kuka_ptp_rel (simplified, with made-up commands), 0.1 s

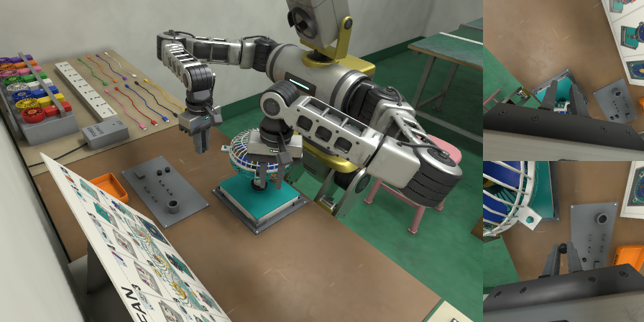R joints 98 32 -88 111 -82 94 -21, 386 -87 161, 0 -1 -100, 98 18 0, 15. L joints 99 50 -79 118 -76 103 -64, 367 178 209, 0 -1 -100, 71 -70 0, 24. Torso joints 339. Base. Camera 780 585 718, -49 -61 -62, -79 61 2

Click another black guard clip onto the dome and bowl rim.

R: PTP_REL {A1 0.71, A2 -1.23, A3 1.03, A4 0.05, A5 0.82, A6 0.80, A7 -3.21}
R: GRIP(0.0)
L: PTP_REL {A1 -0.96, A2 2.75, A3 0.03, A4 -1.12, A5 -1.28, A6 0.11, A7 -4.09}
